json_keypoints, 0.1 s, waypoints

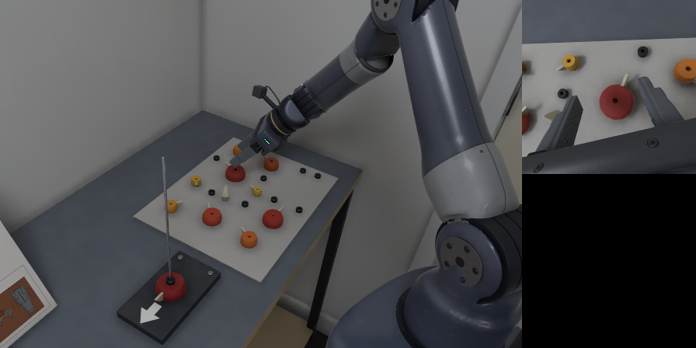R 633 15 72, 48 45 -75, 67 -74 -2, 64. Base. Camera -69 516 661, 62 -51 -60, -58 -81 8
{"arm": {"points": [576.1, -39.0, 162.9, 604.8, 46.5, 73.3, 661.6, -15.6, 71.7]}, "base": [0.0, 0.0, 0.000]}

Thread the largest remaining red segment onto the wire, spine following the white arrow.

{"arm": {"points": [579.3, -36.8, 147.2, 608.0, 48.7, 57.6, 664.7, -13.4, 56.0]}, "base": [0.0, 0.6, 0.000]}
